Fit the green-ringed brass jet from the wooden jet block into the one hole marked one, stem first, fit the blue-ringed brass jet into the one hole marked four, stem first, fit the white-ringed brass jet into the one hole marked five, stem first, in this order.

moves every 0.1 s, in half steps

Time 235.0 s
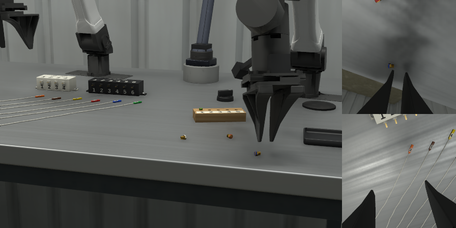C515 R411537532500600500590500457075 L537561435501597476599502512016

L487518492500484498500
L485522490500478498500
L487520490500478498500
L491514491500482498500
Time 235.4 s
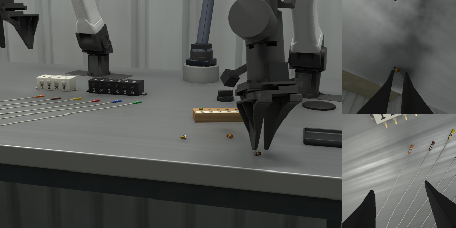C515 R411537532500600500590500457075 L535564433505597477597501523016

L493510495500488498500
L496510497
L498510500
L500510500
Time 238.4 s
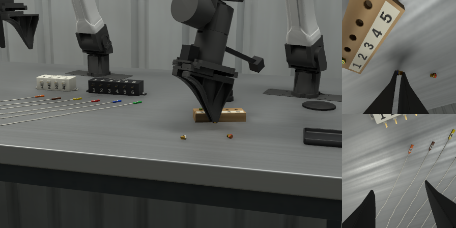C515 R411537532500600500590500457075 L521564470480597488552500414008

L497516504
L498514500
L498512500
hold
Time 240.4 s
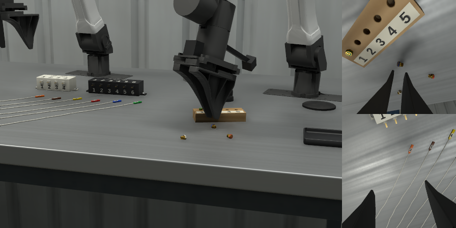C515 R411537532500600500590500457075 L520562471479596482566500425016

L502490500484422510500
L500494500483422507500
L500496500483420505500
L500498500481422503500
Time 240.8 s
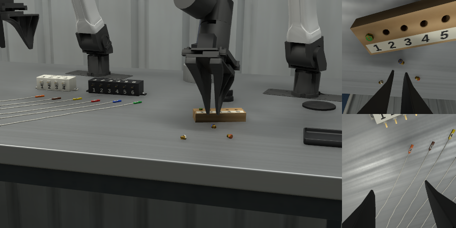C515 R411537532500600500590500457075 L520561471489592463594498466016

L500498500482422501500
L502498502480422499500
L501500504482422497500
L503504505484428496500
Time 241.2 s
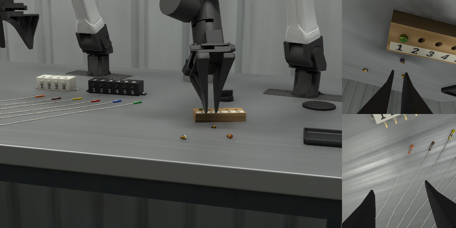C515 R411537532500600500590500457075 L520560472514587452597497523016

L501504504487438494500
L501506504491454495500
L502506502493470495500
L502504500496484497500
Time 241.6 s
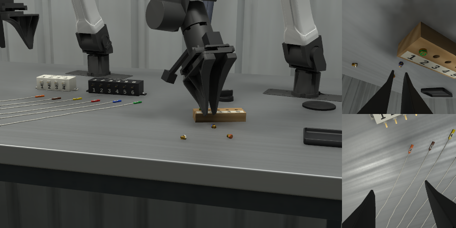C515 R411537532500600500590500457075 L520561472529583453588496547016

hold
hold
L507512497497502495500
L509522493493506493500
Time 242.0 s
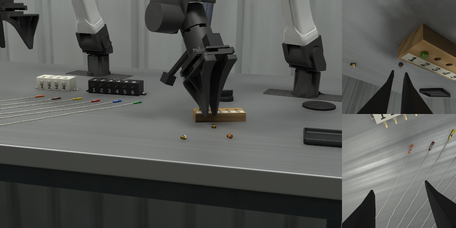C515 R411537532500600500590500457075 L521563472531582452587496549016

L509524491493508495500
L505516493492506497500
L503512496
L503508496
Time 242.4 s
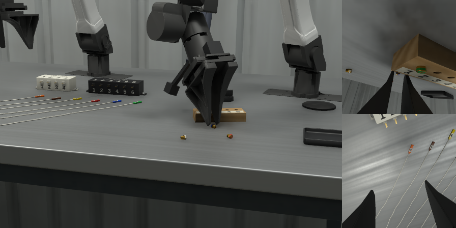C515 R411537532500600500590500457075 L521566471531580448589496546016

L503508496
L500508498
hold
hold
L505496497
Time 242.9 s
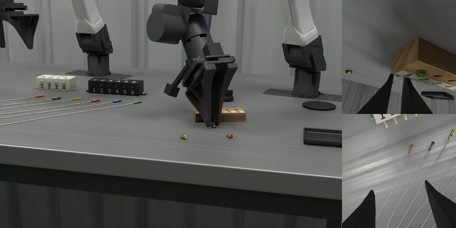C515 R411537532500600500590500457075 L522566471531580448589496546016

L507490495
L509490495
L509494497500500498500
L507502497
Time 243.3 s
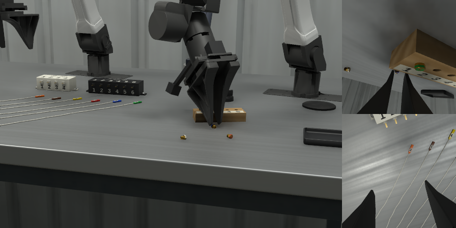C515 R411537532500600500590500457075 L523565470531580448589496546016

L504506499
L504508499
L502510498
hold
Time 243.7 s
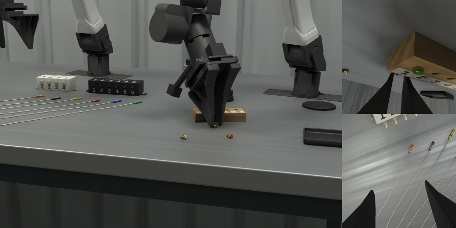C515 R411537532500600500590500457075 L523566470531580448588496546016

hold
L496496499
L492488501
L492490501
L493500503
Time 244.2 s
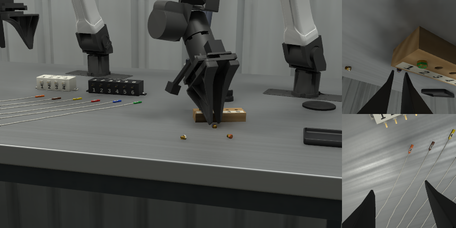C515 R411537532500600500590500457075 L522565470531580448589496546016

L495506503
L498508502
L500508500498500500500
L500508498
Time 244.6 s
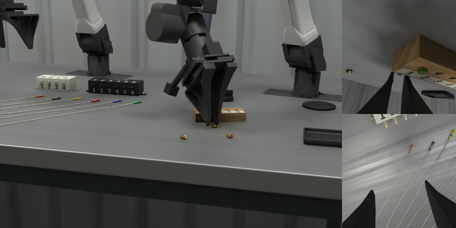C515 R411537532500600500590500457075 L521566471531580448589495546016

hold
L500504498
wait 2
L502496498
L509490495
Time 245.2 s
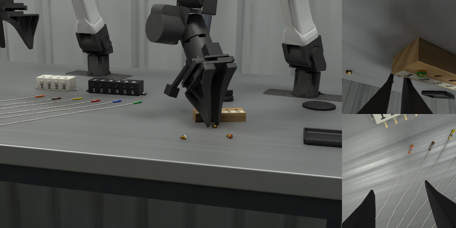C515 R411537532500600500590500457075 L522566471531579448589495546016

L511490496500500500500
L511496496
L507504497
L504506499
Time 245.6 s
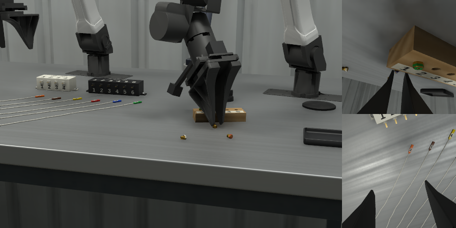C515 R411537532500600500590500457075 L524566470532579448588495546016

L500506500
L500508500
hold
hold
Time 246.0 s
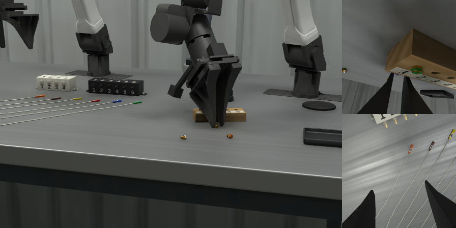C515 R411537532500600500590500457075 L524566470532579448588495546016

hold
L494496501
L490490502
L489492504
L489500506502500500500
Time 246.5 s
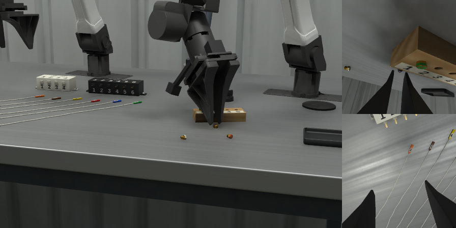C515 R411537532500600500590500457075 L522565470531579448589495546016

L493506505
L498508502
L500508502
L498510502
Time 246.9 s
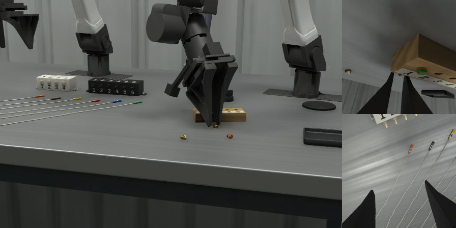C515 R411537532500600500590500457075 L522566471532579448589495546016

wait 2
L502496500
L504488499
L506490501
L506498499
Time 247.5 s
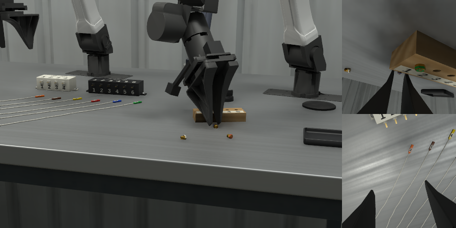C515 R411537532500600500590500457075 L523565470532579448589495546016

L504504501
L502506500
L500508500
L500508500
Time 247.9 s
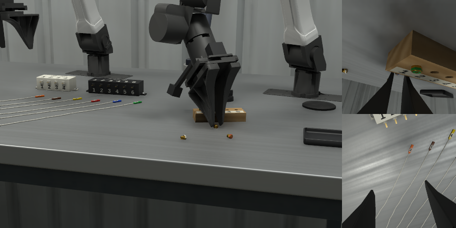C515 R411537532500600500590500457075 L523566470532579448588495546016

hold
hold
L498494502
L498484502
L495476503
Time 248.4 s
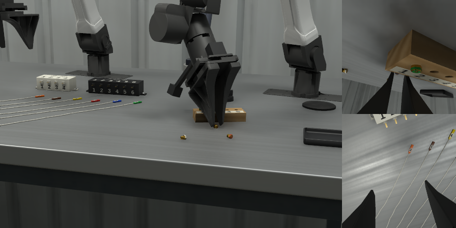C515 R411537532500600500590500457075 L523565470532579448589495546016

L491474505
L493480503502500500500
L495488503
L498494502
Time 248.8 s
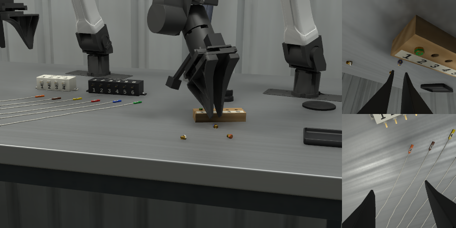C515 R411537532500600500590500457075 L522562471532580448589494546016

hold
hold
hold
L500510502
L502522500
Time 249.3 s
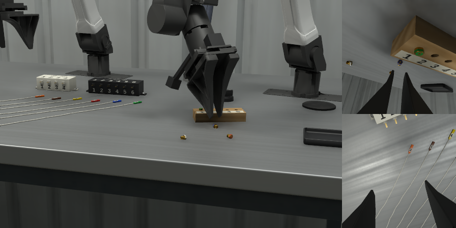C515 R411537532500600500590500457075 L522562471532580448589494546016

L502526500502498502500
L500522502
L498514502
L498512500
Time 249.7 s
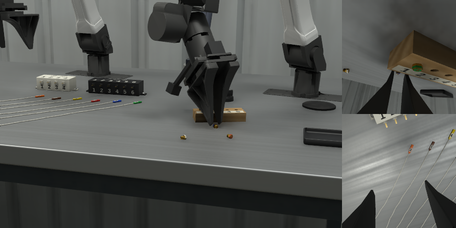C515 R411537532500600500590500457075 L523566471532580449588494546016

L500510500
L500510502
hold
hold
L498504500502500500497
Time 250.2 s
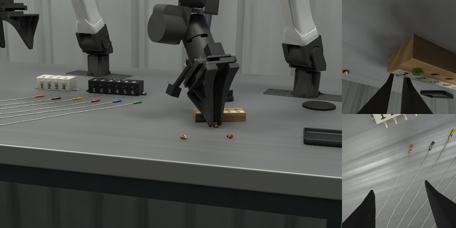C515 R411537532500600500590500457075 L523566471532580449588495546016

L498500498
hold
L498500502502500500497
L498502502
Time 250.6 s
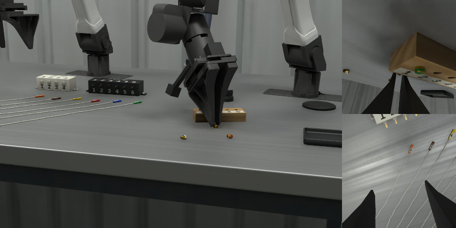C515 R411537532500600500590500457075 L523566470532580449588494546010

L500502502502500500497
hold
L500502502
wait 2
L500486502502500500496
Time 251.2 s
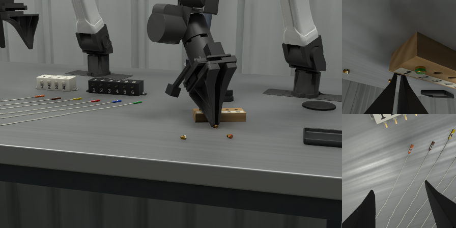C515 R411537532500600500590500457075 L523566470532580449588494547007

L499470504506498503500
L504448513522494514500
L509436522541486524508
L512444528554482533500
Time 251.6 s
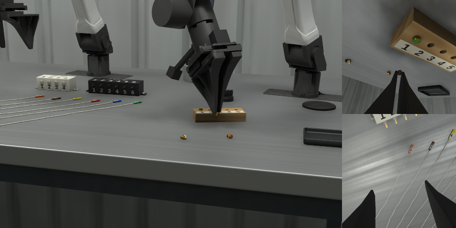C515 R411537532500600500590500457075 L523560471529585456587495549007

L513460532561480538500
L513476532561480540500
L514482530558480543500
L514492530556480543500
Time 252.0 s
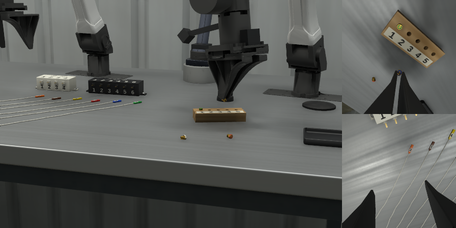C515 R411537532500600500590500457075 L526553477510599495581495558007

L516498531556482545500
L516504531556482547500
L516508529551480548500
L514512526548480546500
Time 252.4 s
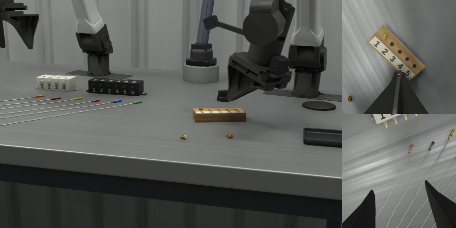C515 R411537532500600500590500457075 L529553484475591533573495568007

L512516524540484541500
L509518518530490531500
L506518511517494521500
L503514505508496511500
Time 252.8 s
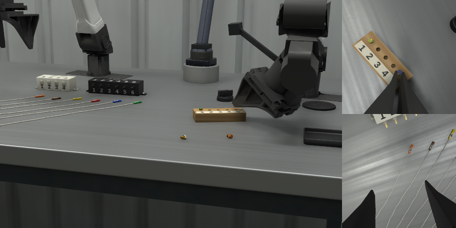C515 R411537532500600500590500457075 L531556487456576547569495572007

hold
hold
hold
L496494499
L494490499
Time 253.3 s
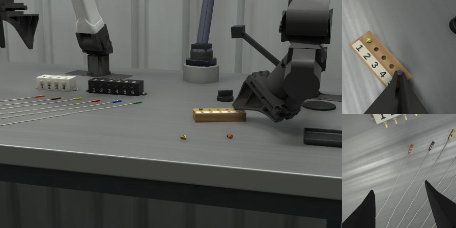C515 R411537532500600500590500457075 L531557488453574549568495573007

L486490496502500500500
L479492495506500501500
L478496497
L482500497
